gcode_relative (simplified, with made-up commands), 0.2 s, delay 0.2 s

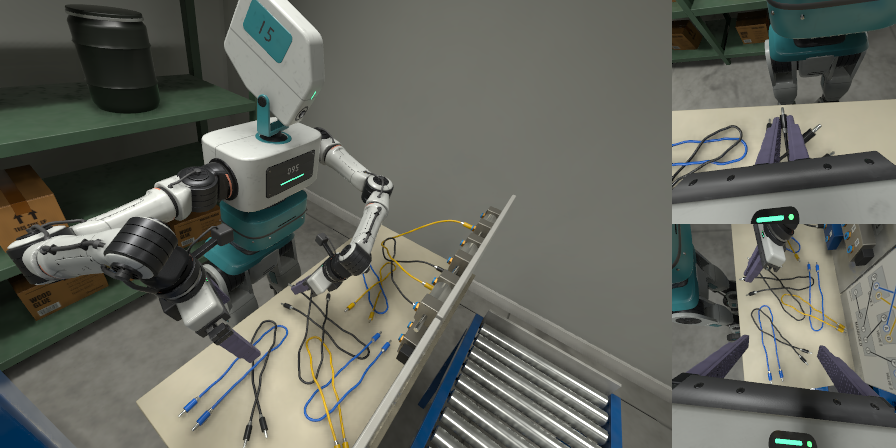R 374 -400 249, 12 38 -92, 96 -30 0, 128. L 302 -124 66, -59 -4 -81, -6 100 0, 12. Base. Camera 672 -615 764, -40 70 -59, 81 58 14

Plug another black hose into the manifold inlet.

T2 G91 G1 X0.0 Y0.0 Z0.0 A0.0 B0.0 C0.0 S0.0
